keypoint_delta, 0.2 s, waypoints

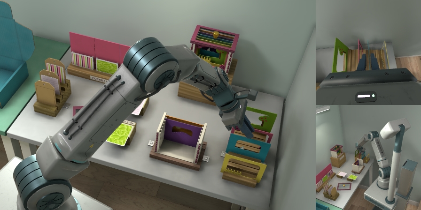R 354 990 874, 62 77 -16, -29 3 -96, 13. Camera 1158, 5 71 70, 100 -7 0

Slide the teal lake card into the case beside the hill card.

R505507498
